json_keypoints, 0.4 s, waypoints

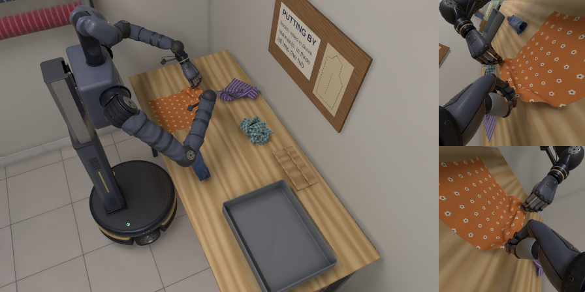R 511 -50 78, 27 0 -96, 0 100 0, 0, tips 15 44 125, 22 50 125, 5 50 126, -12 47 122, -28 49 109. L 511 150 77, 27 0 -96, 0 100 0, 0, tips 17 -46 121, 22 -60 125, 4 -60 125, -12 -55 122, -28 -57 109. Base. Camera 7 -1225 1414, 27 55 -79, 90 -43 1
{"right": {"points": [479.0, -50.4, 193.1, 511.1, -60.3, 77.5, 511.1, -40.3, 77.5], "thumb": [15.3, 44.0, 124.9], "index": [21.5, 49.7, 125.5], "middle": [5.4, 49.9, 126.4], "ring": [-12.4, 47.2, 121.6], "little": [-27.8, 49.3, 109.1]}, "left": {"points": [478.7, 150.2, 193.0, 510.8, 160.1, 77.4, 510.7, 140.1, 77.4], "thumb": [16.7, -46.2, 121.0], "index": [21.7, -60.3, 125.1], "middle": [4.4, -60.3, 125.0], "ring": [-12.1, -55.2, 121.9], "little": [-27.9, -57.2, 109.5]}, "base": [0.0, 0.0, 0.000]}

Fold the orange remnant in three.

{"right": {"points": [417.6, -51.2, 194.0, 473.5, -61.5, 87.8, 473.5, -41.5, 87.8], "thumb": [19.5, 80.5, 105.4], "index": [18.7, 28.3, 114.8], "middle": [4.9, 37.0, 119.1], "ring": [-12.4, 47.7, 121.5], "little": [-27.7, 49.6, 109.0]}, "left": {"points": [416.5, 151.3, 193.7, 472.4, 162.2, 87.5, 472.4, 142.2, 87.4], "thumb": [19.3, -69.2, 108.3], "index": [20.2, -42.2, 117.8], "middle": [4.7, -50.6, 120.8], "ring": [-12.1, -55.9, 121.9], "little": [-27.8, -58.0, 109.5]}, "base": [0.8, 0.0, 0.001]}
